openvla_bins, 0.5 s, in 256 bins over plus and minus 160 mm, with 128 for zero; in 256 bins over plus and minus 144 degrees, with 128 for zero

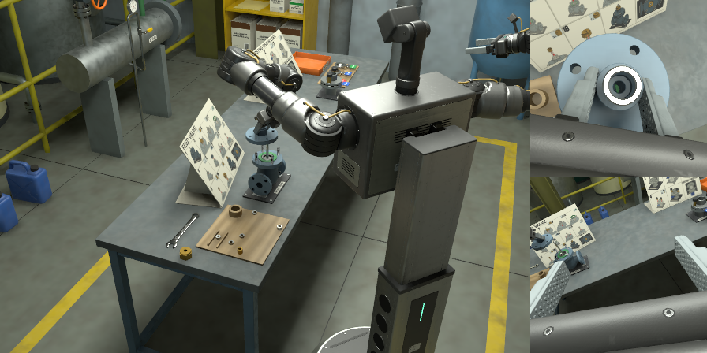R 752 -467 2014, -79 -5 61, 57 -42 71, 110. L -13 -181 2122, -37 43 82, 77 -35 53, 42. Base. Camera 2118, 0 -83 -55

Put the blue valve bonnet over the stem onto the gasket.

128 128 128 128 128 128 255 142 112 160 128 129 129 74 128 128 128
